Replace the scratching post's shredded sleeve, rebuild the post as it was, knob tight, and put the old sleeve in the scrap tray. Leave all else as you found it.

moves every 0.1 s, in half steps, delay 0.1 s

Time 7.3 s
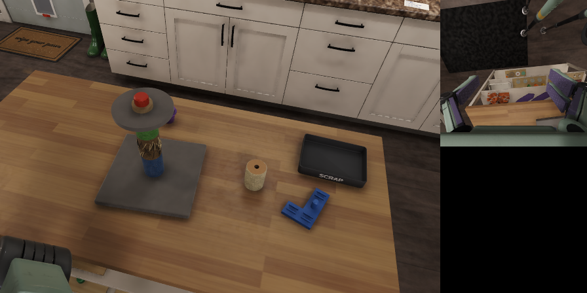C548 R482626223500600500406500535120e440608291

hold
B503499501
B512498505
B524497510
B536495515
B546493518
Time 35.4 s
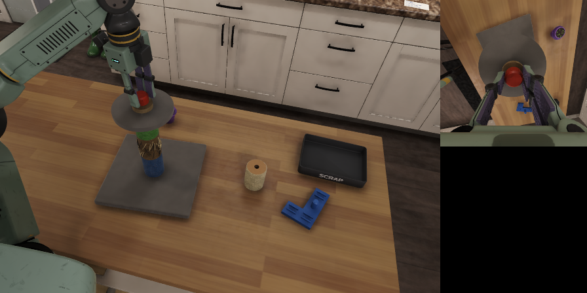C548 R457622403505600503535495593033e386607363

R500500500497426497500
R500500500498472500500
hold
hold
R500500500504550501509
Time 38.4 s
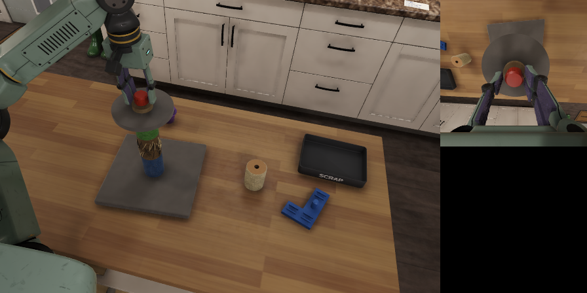C548 R457622403506600503406504534042e386609364

R500500500503574503500
R500500500502526500500
Re499496498
R500500500500500500500
hold
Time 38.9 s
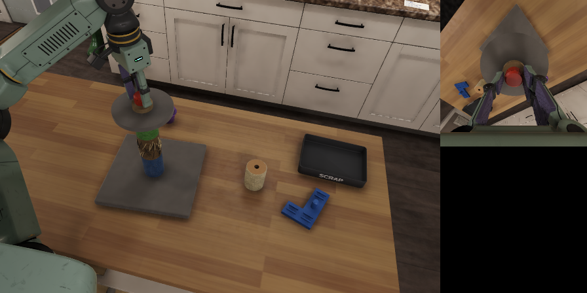C548 R457622403506600503438501578038e386609364

hold
R500500500496452499493e499496496
R500500500495404497500e498488489
R500498500495382497500e498490489
R500498500495382497500e499496496
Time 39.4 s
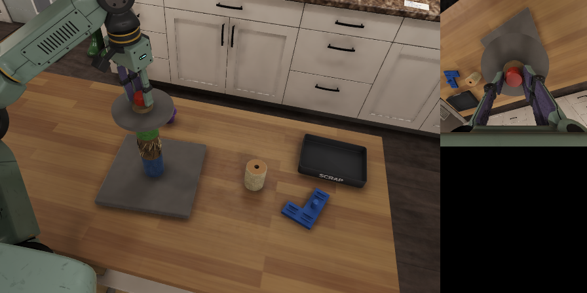C548 R457622403506600503415503553034e386607363

R500498500493380496500e500500500
R500498500493378494500e500502502
R500498500493380494500e500502502
R502498500493380494500e500500500
R502498500493378496500e500500500
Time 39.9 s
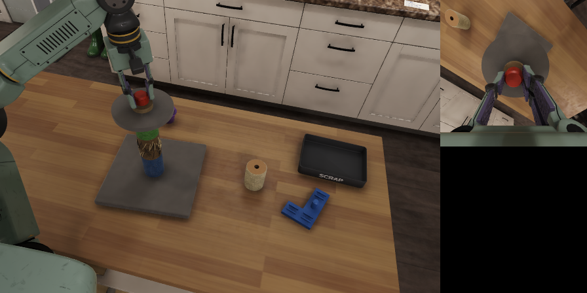C548 R457622403505600503413506451033e386607363

R500500500493380496500e500500500
R500500500493380496500e498500500
R500500500493378496500e498500500
R500500500495382497500e500502500
R500500500495380497500e500502500
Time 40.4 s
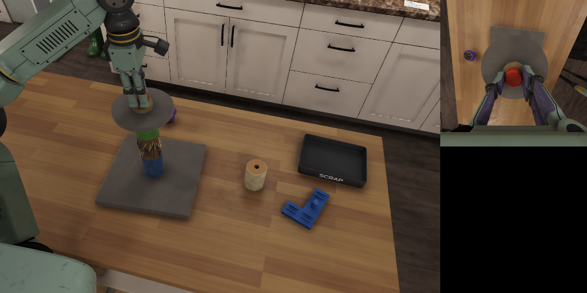C548 R457622403505600503506502400033e386607363

R500498500493380496500e500502500
R500498500493380494500e500500502
R500496500493378494500e498500500
R500496500493380494500e500500500
R500498498491380494500e500500500
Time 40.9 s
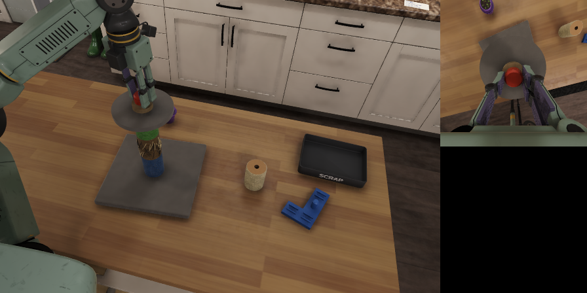C548 R457622403506600503586497449033e386607362

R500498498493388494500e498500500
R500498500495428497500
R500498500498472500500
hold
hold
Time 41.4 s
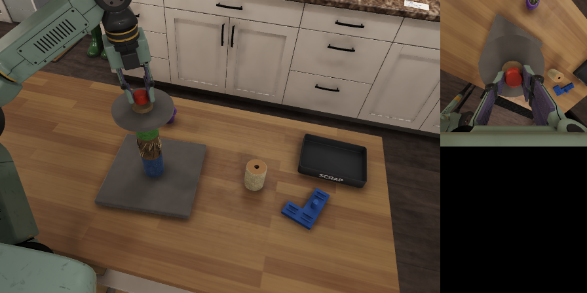C548 R457621403507600503594493533033e386606362

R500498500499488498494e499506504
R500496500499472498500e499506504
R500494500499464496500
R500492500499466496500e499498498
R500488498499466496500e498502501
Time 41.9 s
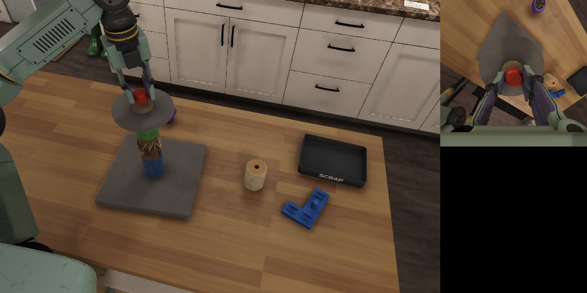C548 R457620403508600504587492549033e386607362

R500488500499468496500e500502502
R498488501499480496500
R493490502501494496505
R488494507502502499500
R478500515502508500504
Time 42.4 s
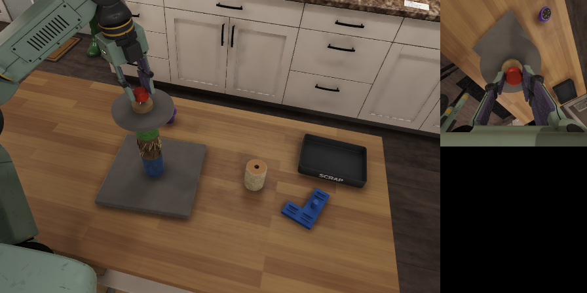C548 R456617403511599505574489566033e385607362

R456506531501516502500
R432512543503526505500e473514493
R413514553505532505500e467506484
R406516560504534507500e469504482
R409522561502536509500e480504489
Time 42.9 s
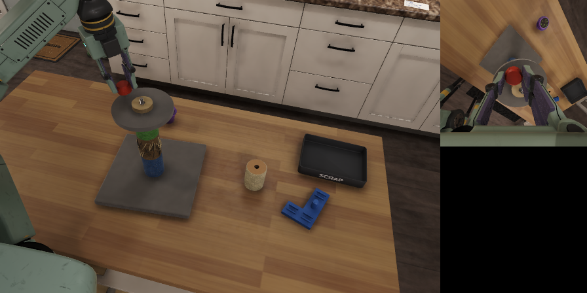C548 R443619412509599506585489551033e379609360

R415532564500538510500e488508497
R431548564500540508500e491522510
R451564560502538509500
R469584560502538507500
R482596557501538506500
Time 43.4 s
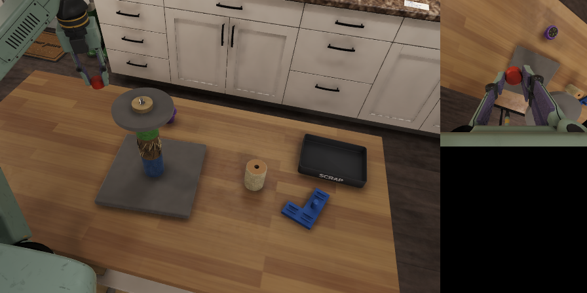C548 R423630428504600504598495520033e376614361

R487606554501540504500
R484606550501538504500
R478604542499538504500
R473606537499538504500
R468608531498536501500e480548506
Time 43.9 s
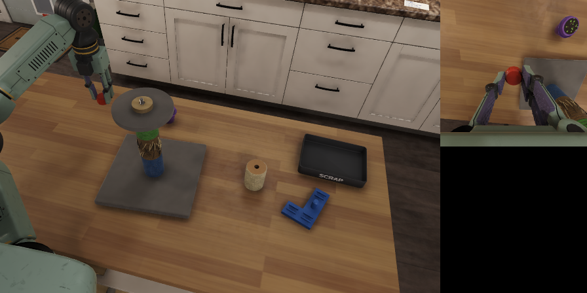C548 R417656442501600502599499485033e374628368

R467604527498532501500e482536500
R475600519500522500500e482534500
R485594511500512500500e482542500
R495572505
R500540502
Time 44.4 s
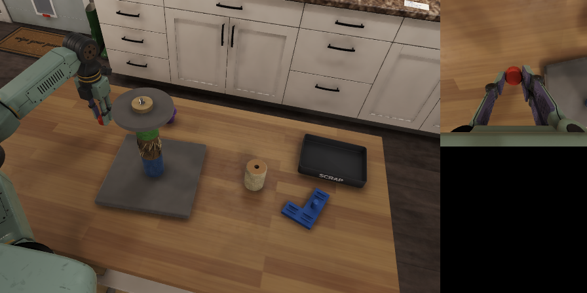C548 R411684448500600500592500462033e369640369

R500518498
hold
hold
hold
R500506500500502500500
R500514500
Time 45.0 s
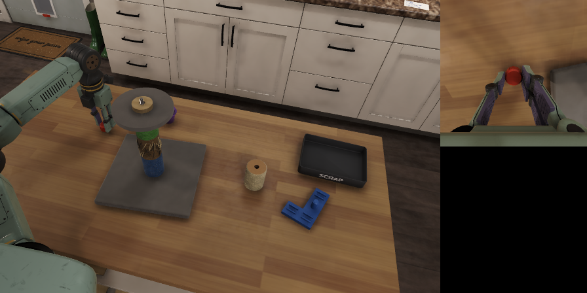C548 R411690448500600500592500461033e368643369

R500516502
R500510502
R500506500
R500502500500500500523
hold
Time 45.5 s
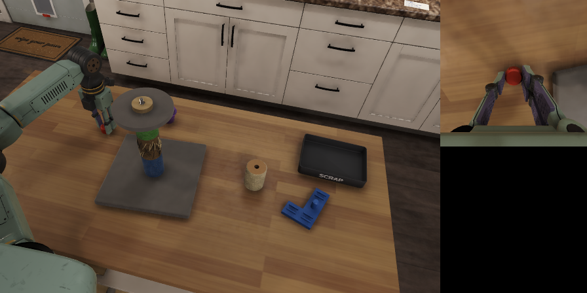C548 R411692448500600500592500461033e367644369

hold
hold
hold
hold
hold
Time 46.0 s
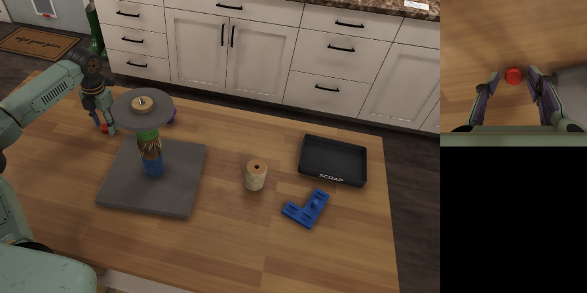C548 R411693448500600500592500460056e368644369

hold
R500478500
R500452498500500500515
R506422493500504500500
R513406487500510500500
R521396480500516500500
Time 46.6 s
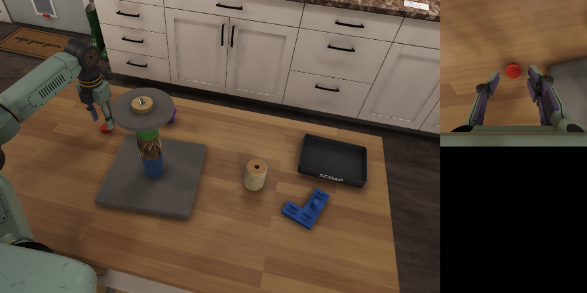C548 R411686448500600500592500460056e369639369

R528396476500520500500
R531396473502522500500
R531398473502522499500
R532398471503522497500
R534402469505522497500
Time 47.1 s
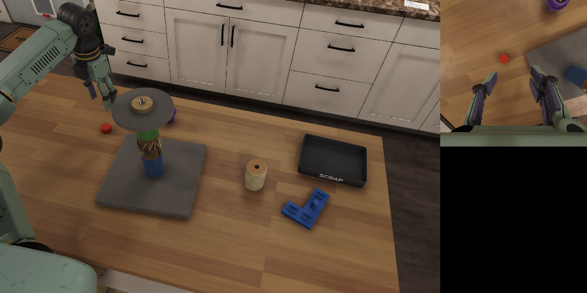C548 R418656441501600502583500444068e374626367

R538402468507522496500
R541402467508522492500
R541404465511522490500
R544406461511522490500
R550420452509522490500
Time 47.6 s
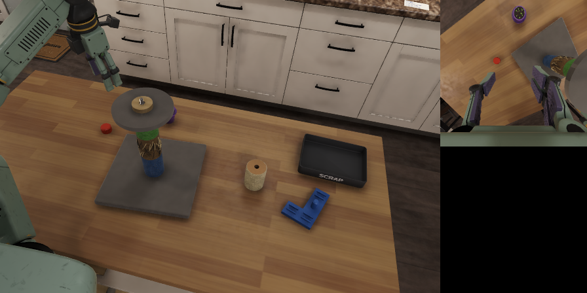C548 R427632433506600507571500430071e378615364

R561434441506524491500
R568460432501524496500
R573482425498524500500
R574500423498524500500
R569508426498522501500
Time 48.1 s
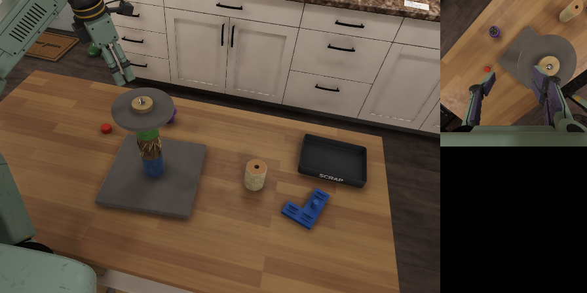C548 R444615416515598510553501415071e381609361

R551510442498516501500
R536508459498510501500
R519508480
R511506490498502500500
R503504497498502500500
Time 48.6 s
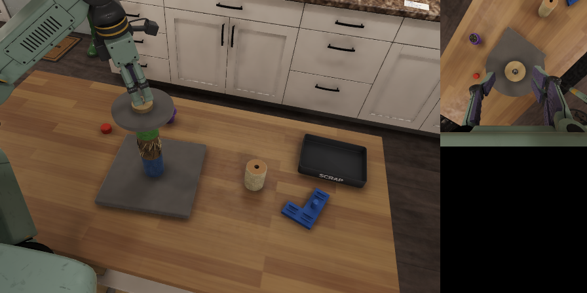C548 R456617403514599508542501409071e383608362

R500502500
hold
hold
R500520502500500500495
R500540502
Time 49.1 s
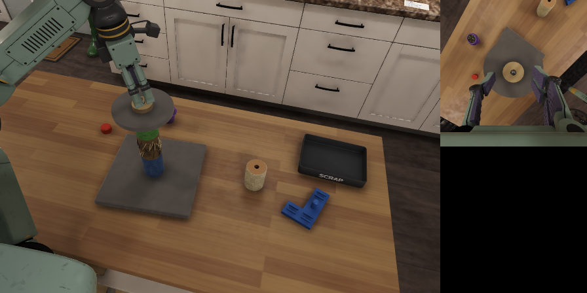C548 R457618402514599507541500409071e383608362

R500544502
R500532500
R500516498
hold
hold
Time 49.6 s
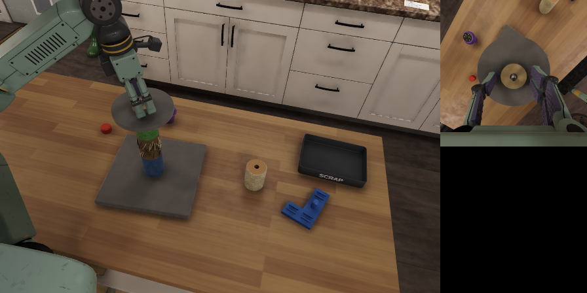C548 R457626403514599507541500409066e379612363

R500500500500500500477
hold
hold
hold
hold
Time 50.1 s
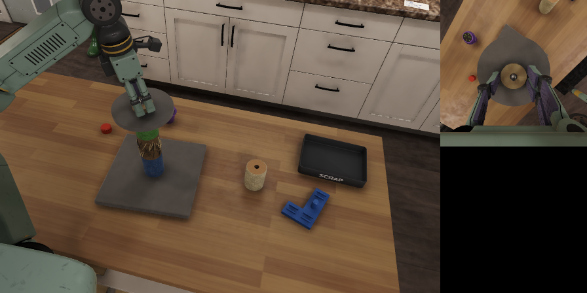C548 R457626403514599507541500409049e379612363

hold
hold
R500500500500500500493
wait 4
R500476500
R500454500
R500444500
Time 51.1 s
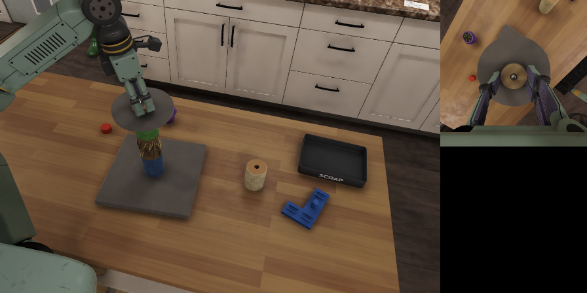C548 R457625403514599507541500409049e380612363

R498452500
R494466501
R487482501500498500500
R471490501500494500500
R451494501500492500500
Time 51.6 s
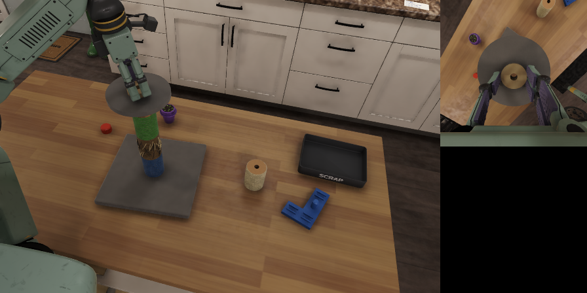C548 R455614403514599507542500409049e384607361

R421494502500486500500
R399498503500482500500e439502455
R391516507500480500500e430510450
R398540513500478502500
R421570520498478501500
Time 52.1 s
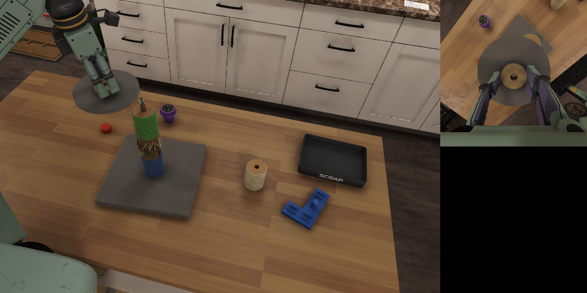C548 R434614404514599509553500415049e370609352

R439592524498478500500
R451602525500480500500
R455606526500480500500
R458606523500480500500
R455604518500482500500
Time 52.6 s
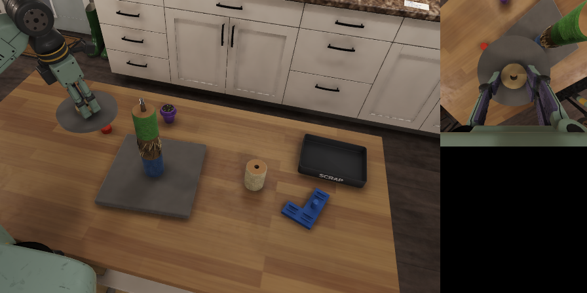C548 R419635409512599511567500426049e356622347

R450602511500482500500
R446602503500480500500
R445600499500482500500
R448598496500484500500
R460598495500488500500
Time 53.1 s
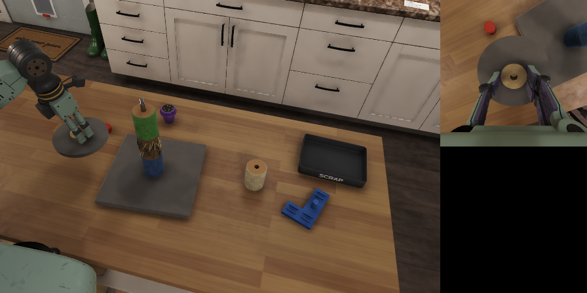C548 R405665412510599513580500440049e345636339

R474592496500492502500
R488570497500496502500
R496542499
R500516500
hold
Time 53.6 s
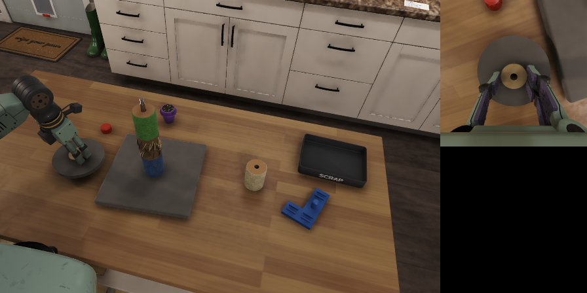C548 R399686412508599513584500446049e340647334

hold
hold
hold
R498512500
R498522500
R500522500
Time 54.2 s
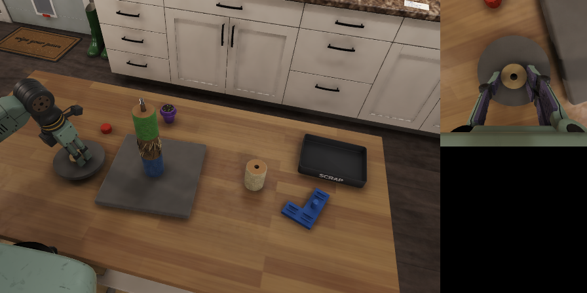C548 R399688411508599513584500446049e340647334

R500514500
R500508498
R500504500500500498523
R500500500
hold
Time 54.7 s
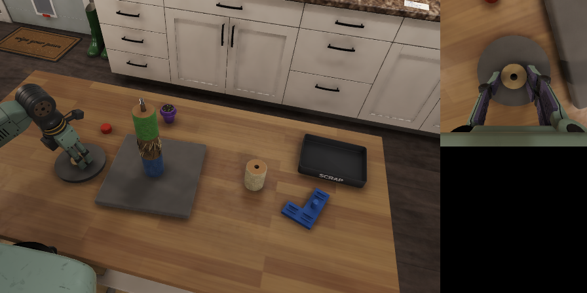C548 R399691411509599513584500445052e339649334

hold
hold
hold
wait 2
R500478500
R499452498500500500516
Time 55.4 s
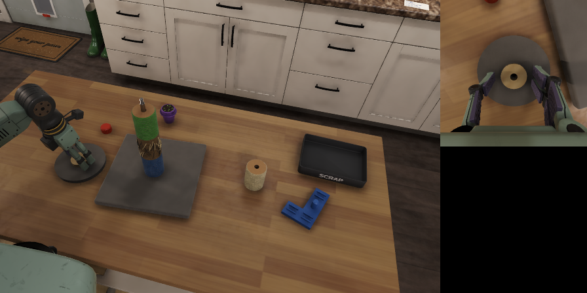C548 R399691411509599513584500445072e339650334

R492424492502506499500
R481408483505516497500
R469400476507526496500
R462404468508532494500e488478454
R461406464509536490500e490470446
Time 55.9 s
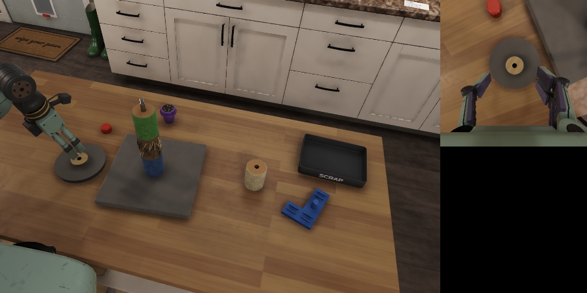C548 R395671408512598515578500437088e339643330

R469406460511536488500e494460441
R482406457511534488500e498462448
R497408454510534486500e498480467
R514410450509534481500e498492481
R527416449509530480500e502478474
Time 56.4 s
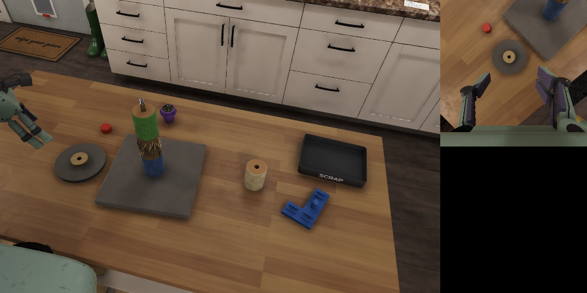C548 R389649399526595519557501418088e337635317

R548426454512526476500e500488475
R566440464513522472500e498506493
R584472483512514468500
R598496501511504464500
R605514515511498464500
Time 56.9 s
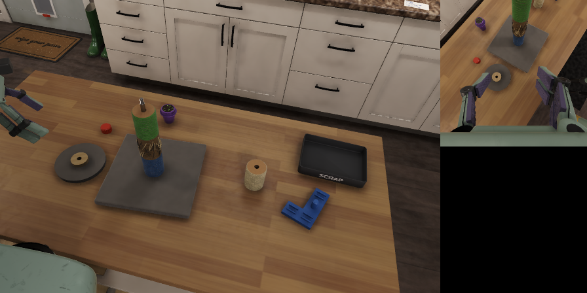C548 R403629387552583520535501406088e336635313

R607526524513494464500
R607532528513492464500
R607532528515492464500e495556519
R598530528513494470500e497544520
R587526525510494476500
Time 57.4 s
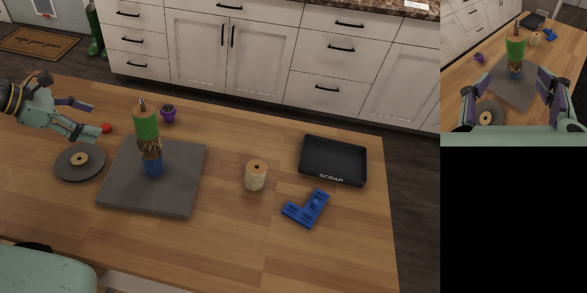C548 R430635393573560531539500408088e334649319

R563518519506496485500
R538510513502498492500
R517506506
hold
hold
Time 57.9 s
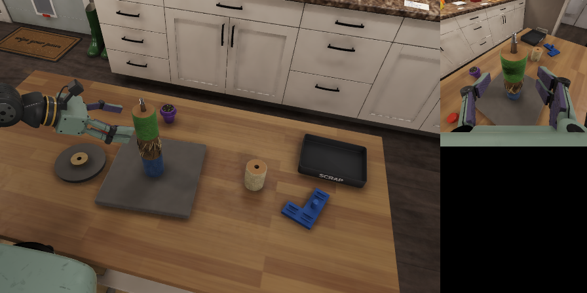C548 R444639397579550536542500409088e335651324

hold
R519504509500500500486
R539508518
R554514525
R556514526
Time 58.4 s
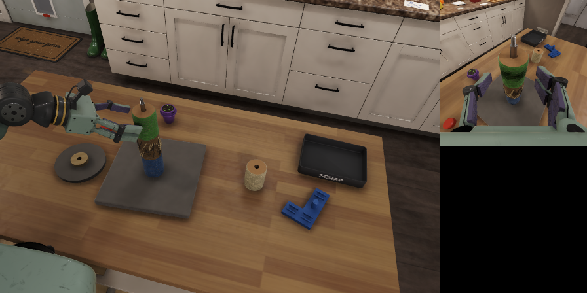C548 R450640399579550536542500409080e336650327

R544510521
R530506513
hold
R503500503
hold
